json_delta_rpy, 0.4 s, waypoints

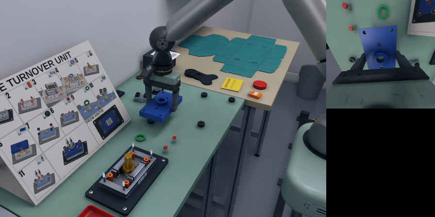R 560 63 935, 0 0 -100, 100 2 0, 84. Base. Camera 157 808 1467, 39 -74 -54, -88 -48 1

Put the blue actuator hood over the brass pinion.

{"arm": {"position": {"x": -25.8, "y": 139.8, "z": 29.8}, "rotation": {"roll": 0.0, "pitch": 0.1, "yaw": -0.1}, "grip": 0.67}, "base": {"forward": 0.0, "left": -0.2, "turn_left": 0.0}}
